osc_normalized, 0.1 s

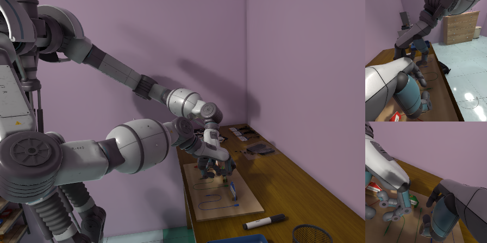R 668 -97 55, 7 14 -99, 100 1 7, 12, tips 24 36 133, 26 81 135, 9 54 93. L 610 7 40, -34 -17 -93, -33 94 -5, 4, tips 24 -41 133, 27 -76 135, 9 -54 93. Base. Camera 622 -949 535, -8 96 -28, 99 6 -8

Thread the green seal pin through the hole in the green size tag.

[0.030, 0.013, -0.022, -0.021, 0.001, 0.088, 0.80, 0.000, 0.000, 0.000, 0.000, 0.000, 0.000, 0.000, 0.000, 0.000, 0.003, -0.011, -0.013, 0.000, 0.000, 0.000, 0.94, 0.000, 0.000, 0.000, 0.000, 0.000, 0.000, 0.000, 0.000, 0.000, 0.000, 0.000, 0.000]
